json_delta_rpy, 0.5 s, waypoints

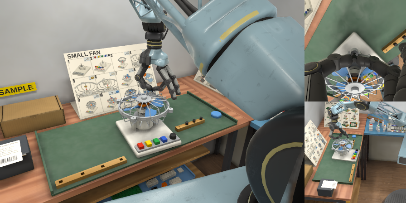R 807 -62 146, -10 5 -99, -64 -76 2, 5, tips 0 -17 157, 30 102 172, 0 11 159, -30 102 172. Camera -49 235 566, 84 -29 -46, -32 -95 1

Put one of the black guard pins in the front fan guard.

{"arm": {"position": {"x": 0.3, "y": -0.3, "z": -9.9}, "grip": 0.00, "thumb": {"thumb_x": 0.0, "thumb_y": 12.8, "thumb_z": -7.4}, "index": {"index_x": 0.0, "index_y": -6.7, "index_z": 3.5}, "middle": {"middle_x": 0.0, "middle_y": -20.5, "middle_z": -13.3}, "ring": {"ring_x": 0.0, "ring_y": -6.9, "ring_z": 3.3}}}
